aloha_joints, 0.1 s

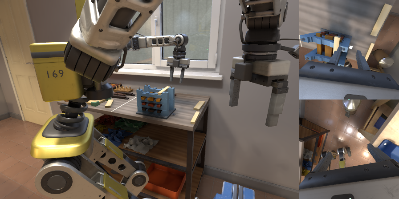R joints -33 131 29 112 -61 69 -141, 398 -284 231, 0 0 -100, 0 -100 0, 110. L joints 93 57 -90 104 -87 98 97, 422 280 182, -9 6 -99, 77 -63 -11, 45. Torso joints 300. Base. Camera 86 -614 402, 19 93 -33, 98 -21 -4
[1.616, 0.999, -1.575, 1.810, -1.518, 1.704, 1.694, 0.41, -0.569, 2.289, 0.508, 1.960, -1.067, 1.202, -2.468, 1.00, 0.300, 0.000, 0.000, 0.000]

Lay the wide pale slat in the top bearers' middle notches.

[1.628, 0.913, -1.622, 1.607, -1.539, 1.640, 1.557, 0.41, -0.564, 2.289, 0.510, 1.957, -1.061, 1.209, -2.471, 1.00, 0.298, 0.000, 0.000, 0.000]
